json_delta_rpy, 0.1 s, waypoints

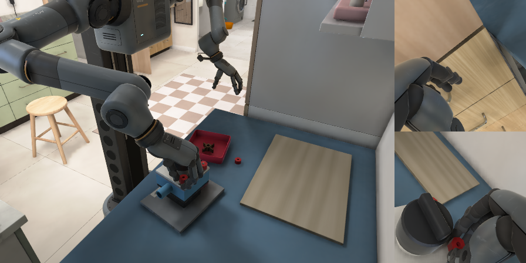R 491 -449 132, 0 5 -100, 94 33 1, 13, tips 16 32 124, 25 62 125, 6 60 124, -13 54 121. L 345 235 46, 1 0 -100, -100 0 -1, 96, tips 17 13 122, 29 -106 123, 6 -107 125, -18 -107 121. Camera 727 -861 580, -36 75 -56, 90 44 1

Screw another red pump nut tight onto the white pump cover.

{"right": {"position": {"x": -0.2, "y": -0.2, "z": 0.2}, "grip": 0.11, "thumb": {"thumb_x": -0.1, "thumb_y": 0.3, "thumb_z": -0.1}, "index": {"index_x": 0.0, "index_y": -0.4, "index_z": -0.1}, "middle": {"middle_x": 0.0, "middle_y": -0.2, "middle_z": -0.1}, "ring": {"ring_x": 0.4, "ring_y": 0.0, "ring_z": 0.0}}, "left": {"position": {"x": 0.2, "y": 0.0, "z": 0.1}, "rotation": {"roll": 0.0, "pitch": 0.0, "yaw": -0.2}}}
